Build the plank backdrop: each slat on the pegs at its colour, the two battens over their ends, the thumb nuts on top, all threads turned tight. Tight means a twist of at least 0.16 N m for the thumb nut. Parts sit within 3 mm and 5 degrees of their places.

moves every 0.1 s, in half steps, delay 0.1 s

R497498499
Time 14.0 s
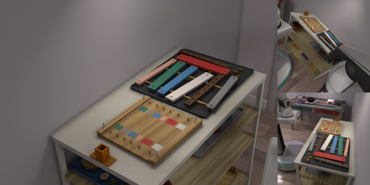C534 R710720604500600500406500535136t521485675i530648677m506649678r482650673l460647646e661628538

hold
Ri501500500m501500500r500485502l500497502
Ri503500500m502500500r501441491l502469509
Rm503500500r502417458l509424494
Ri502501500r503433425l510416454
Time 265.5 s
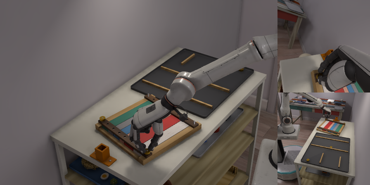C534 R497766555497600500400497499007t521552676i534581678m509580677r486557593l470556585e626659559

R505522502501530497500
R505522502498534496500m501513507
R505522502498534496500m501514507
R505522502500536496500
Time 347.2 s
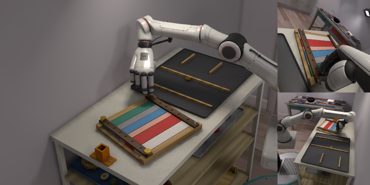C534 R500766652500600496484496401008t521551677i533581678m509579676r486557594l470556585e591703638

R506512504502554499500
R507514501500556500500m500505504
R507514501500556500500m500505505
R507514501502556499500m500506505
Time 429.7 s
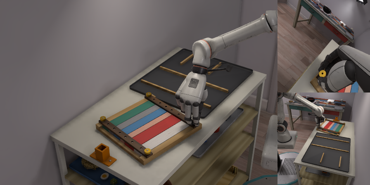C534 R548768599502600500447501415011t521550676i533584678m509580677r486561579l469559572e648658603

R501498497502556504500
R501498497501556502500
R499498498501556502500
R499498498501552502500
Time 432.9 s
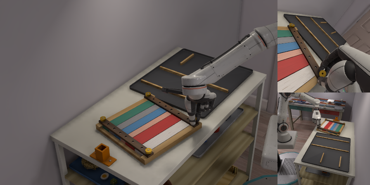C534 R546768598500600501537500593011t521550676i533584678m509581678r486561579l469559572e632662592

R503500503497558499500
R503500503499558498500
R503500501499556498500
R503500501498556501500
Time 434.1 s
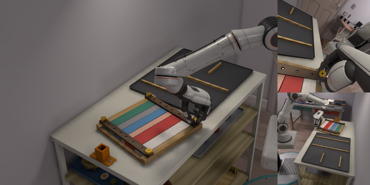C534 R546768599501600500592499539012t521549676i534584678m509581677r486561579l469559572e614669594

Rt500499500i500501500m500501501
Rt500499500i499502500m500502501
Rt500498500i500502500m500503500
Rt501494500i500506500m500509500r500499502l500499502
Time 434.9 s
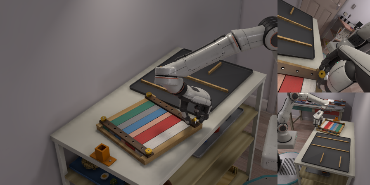C534 R546768599501600500592499539032t521541677i534594678m509593678r486559585l469557578e615669594

Rr499500505l501500502
R503496501r500500503l501500502
R504490500500496500500r500500503l501500502
R504482500501492497500r500499502l500500502
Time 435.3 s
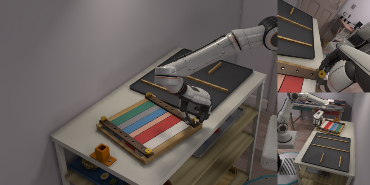C534 R546768599501600500592499539032t521540677i534593678m509593678r486558591l469556581e615669594

R506480500503492497500r500499502l500500502
R504484498501492497500
R504490500501494497500l501499501
R503494501l501499501
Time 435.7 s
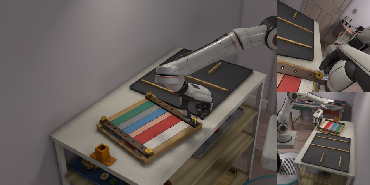C534 R547764599503600501589497545032t521540677i534593678m509593678r486557594l469556583e616669593

hold
hold
hold
R502488504498500501500
R500480504496498500500
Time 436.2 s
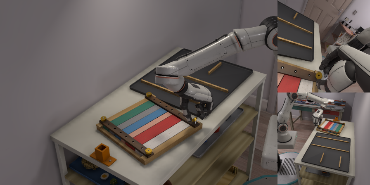C534 R547764599503600502589496545032t521540677i534593678m509593678r486557594l470555584e616669593

R499484507492496497500
R499494507489492494500
R497498508485490495500
R499500507484490493500
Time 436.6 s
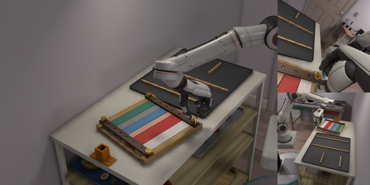C534 R547761599506600496587497549032t521540677i534593678m509593678r486557594l470555584e616669594

R497500508484488493500
R495502509484488493500
R497502508484490493500
R497502508484490493500
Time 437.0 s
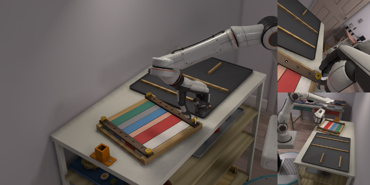C534 R546761600512598484583499556032t521540677i534593678m509593678r486557594l470555584e613670596

R496502506484488493500
R496502506485488491500
R495502509485488491500
R495502509485490491500
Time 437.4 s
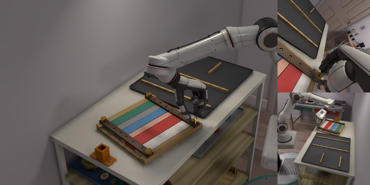C534 R545762601520594474578501563032t521540677i534593678m509593678r486557594l470555584e610672597

R496502506485490491500
R496502506485488491500
R494502507485488491500
R494504507487490490500
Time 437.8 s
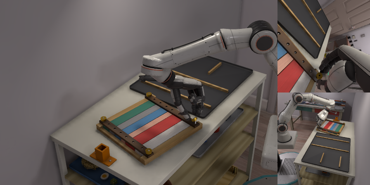C534 R544762602530589466572502569032t521540677i534593678m509593678r486557594l470555584e605676599

R496504506488490492500
R497502503489492494500
R499500503493494494500
R499500503496496495500
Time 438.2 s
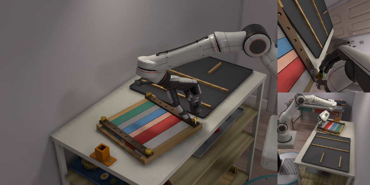C534 R543763603539583460567504574032t521540677i534593678m509593678r486557594l470555584e600679600

hold
hold
hold
R507504497
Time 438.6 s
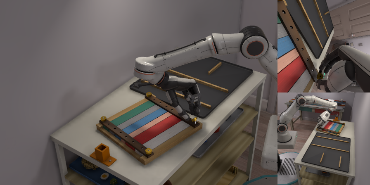C534 R543763603542581459566504575032t521540677i534593678m509593678r486557594l470555584e599681600

R510512494
R512514493498500501500
R510512494
R507506497
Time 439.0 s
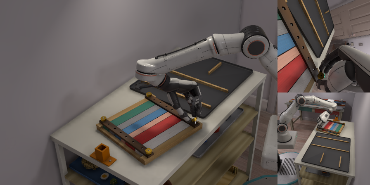C534 R544766602542581459566505575032t521540677i534593678m509593678r486557594l470555584e599680600

R504502500
hold
hold
Rt500503500i500496500m500497500
Rt500505500i500494500m500495500
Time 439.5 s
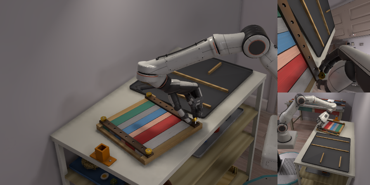C534 R545767601541581459566505575032t521540677i534593678m509593678r486557594l470555584e600680600

Rt500505500i500494500m500495500
Rt500505500i500494500m500495500
Rt500504500i500494500m500495500
Rt500500499i500498500m500495500
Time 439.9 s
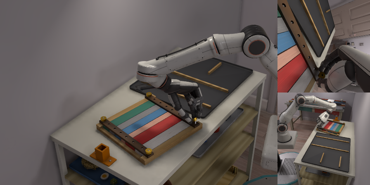C534 R545767601541581459566505575020t521546677i534586678m509588678r486557594l470555584e600680600

Rt500504499i499497499m500499499
Rt501510497i499495498m500497498r500500496l500501497
Rt501512497i499494498m500496498l501500496
Rm500496498r500500496l501501496
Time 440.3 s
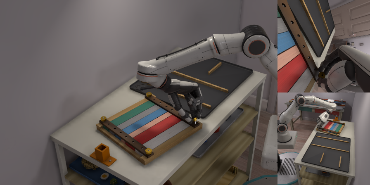C534 R545767601541581459566505575018t522547676i534585679m509586678r486557593l470556583e600680600

Rt500510497i499493497m500495497r500500496l501501496
Rt500512497i499492497m500494497r500500496
Rt500513496i498491497m500493497r500501496l500501497
Rr500501496l500501497
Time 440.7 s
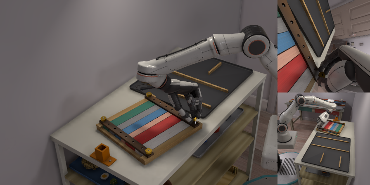C534 R545767601541581459566505575016t522548676i534585678m509586677r486557587l470557578e600680600

Rr500501496l500501497
Rr499501496l500501497
R502496499
R499490503r499502498l500501498
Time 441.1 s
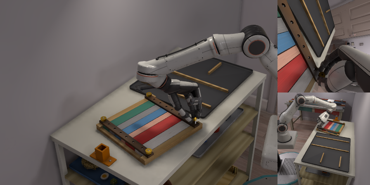C534 R545767601541581459566505575015t522549676i534585678m509586677r486558582l469559574e600680600

R494486507501498502500
R496486506503494503500
R503490501507490506500t499504499i500499499m500495498r500502498
R506492498509484511500
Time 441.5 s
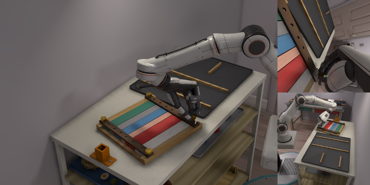C534 R544765602541582460564505577010t522552675i533580677m509586677r486560580l469559572e600680599

R509492494513478516500i500498500m500494498r500501499
R510492492514476518500t499507498i500497500
R509490490515476520500t499508497m499493497
R508490493513476521500t499509498i499497499
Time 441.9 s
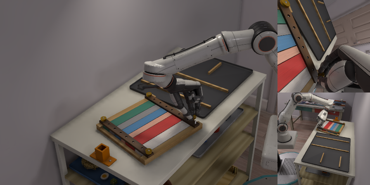C534 R545764601537589474551504586010t522551675i533580677m509586678r486561579l469559572e607674595

R510492494513474521500t499510498i499497499m499491497
R510492494511474521500t499509498
R510492494511476521500i499496498
R511492495508476520500
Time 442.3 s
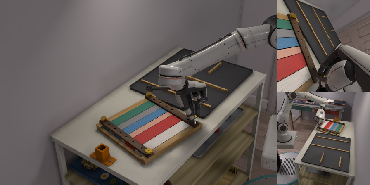C534 R545763600526596488533502594009t522552676i533579677m508585678r486561579l469559572e620667592

R513492495506476521500
R511492495507476523500
R511494495505474524500
R509494496503470518500
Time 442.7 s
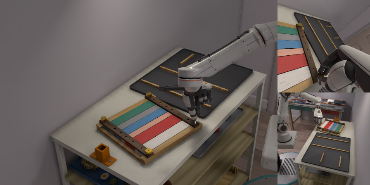C534 R547762599511599498514501599009t522552676i533580677m508585678r486561579l469559572e634661593

R508496499502466514500
R505498502501460508500
R503498503499456503500
R503496501500452500500
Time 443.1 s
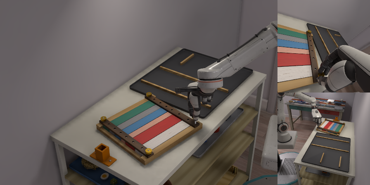C534 R547762599501600500487500599009t522552676i533580677m508585678r486561579l469559572e648658596

R503496501500452500500
R503498501500452500500
R503498503499452503500
R502498504499452503500
